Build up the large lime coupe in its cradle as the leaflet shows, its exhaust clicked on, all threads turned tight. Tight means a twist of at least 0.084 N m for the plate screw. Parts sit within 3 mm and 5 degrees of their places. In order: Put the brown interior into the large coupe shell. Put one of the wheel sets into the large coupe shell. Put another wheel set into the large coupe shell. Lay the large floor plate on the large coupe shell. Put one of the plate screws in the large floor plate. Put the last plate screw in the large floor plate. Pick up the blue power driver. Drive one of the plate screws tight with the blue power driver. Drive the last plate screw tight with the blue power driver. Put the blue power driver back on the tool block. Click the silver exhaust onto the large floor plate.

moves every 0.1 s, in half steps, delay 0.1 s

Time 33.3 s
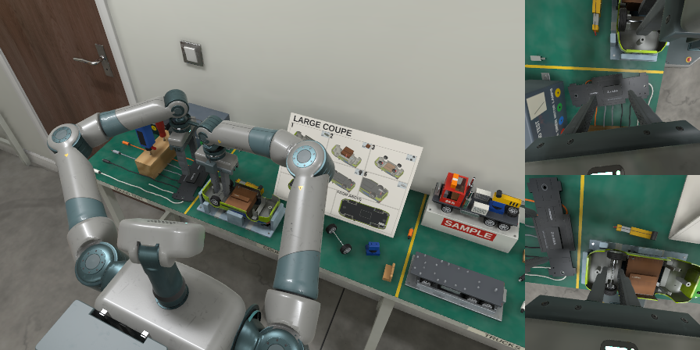C546 R457757475501600500590499456024e523678423 L427755505500600500474500404074e349700474

R522422489500494500500
R559436473500484500500
R596456459500474500500
R624476445500466500500e621492453
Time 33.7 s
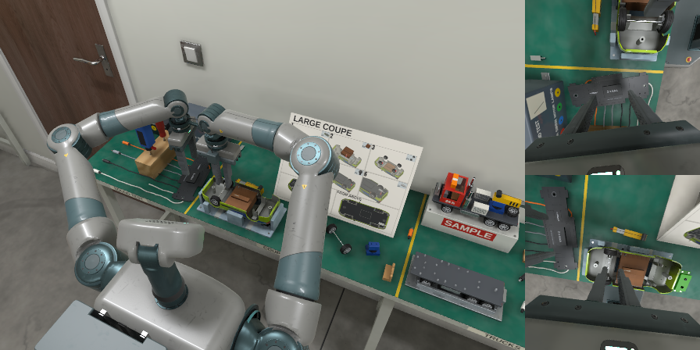C546 R464745472501600500592500462024e530671418 L427755505500600500474500404074e349700474

R637490441500462500500e632500444
R642496438500460500500e633508438
R642498438498460500500e630514434
R642498438498460500500e625520429
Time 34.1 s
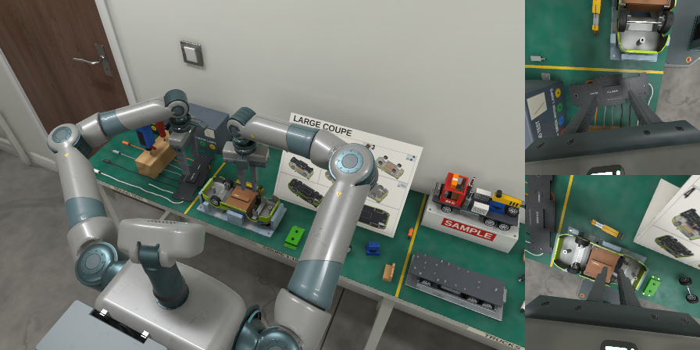C546 R484744464500600501598500480024e546670411 L427754504500600500474500404074e348700474

R644498438498460500500e620524422
R644500436498460500500e615528417
R644500436498460500500e609530412
R642500438500460500500e602532409
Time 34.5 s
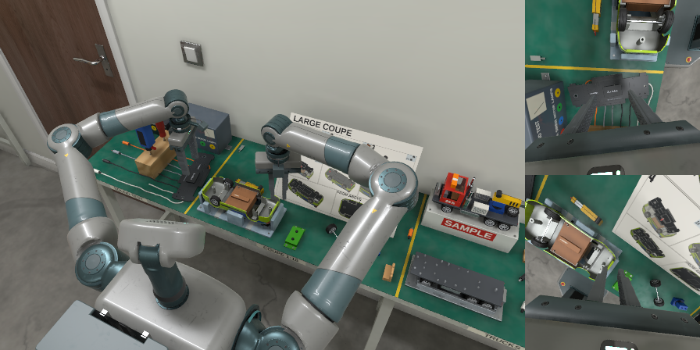C546 R507744454500600501600500503024e567673398 L427755504500600500474500404074e348700474

R642498438500460498500e596534404
R642498438500460498500e589538403
R640504437498460498500e583542402
R633522442498462500500e574548406
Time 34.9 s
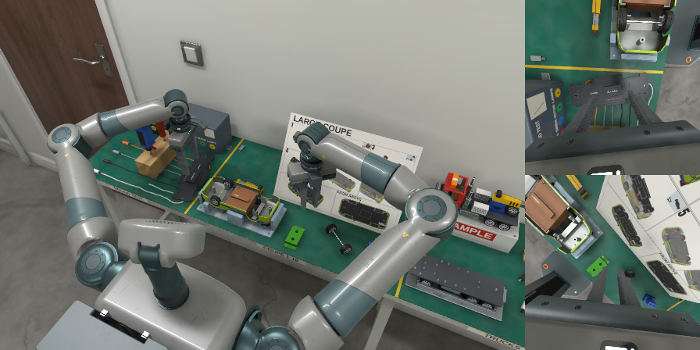C546 R533744444500600501596500528024e587680378 L427754504500600500474500404074e348700474

R611540451498470500500e561552423
R574556467500480500500e540546452
R537554482500488498500
R513538492
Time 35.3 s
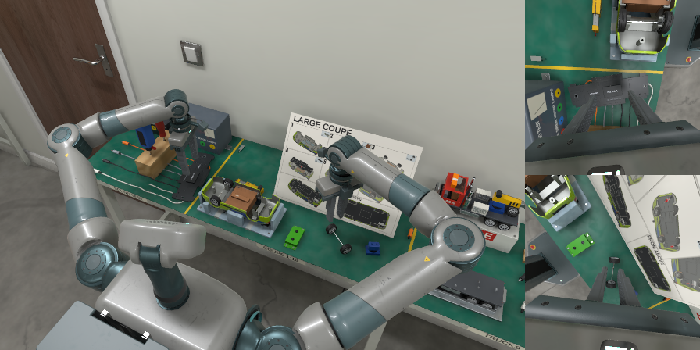C546 R547750438499600500591501540024e595686368 L427754504500600500474500404074e348700474

hold
hold
hold
hold
hold
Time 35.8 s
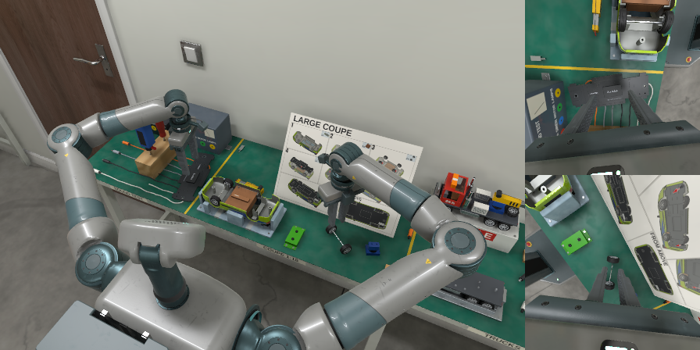C546 R548754438500600500591500542024e596689367 L427754504500600500474500404074e348700474

hold
hold
hold
R498500500
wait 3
R507516483500500500496
R511536469
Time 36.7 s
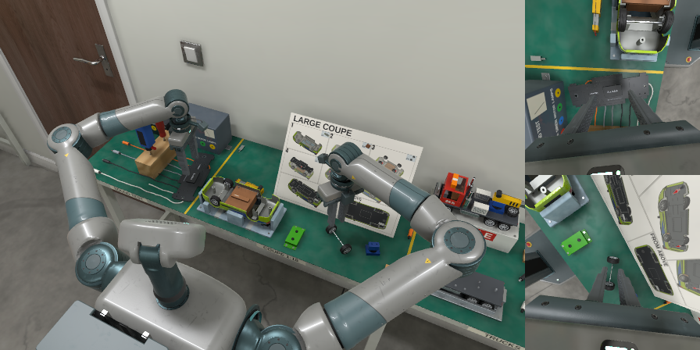C546 R547754438500600500591500542023e596689367 L427754504500600500474500404074e348700474

R514560464500502500500
R514574466
R510572477
R504560486
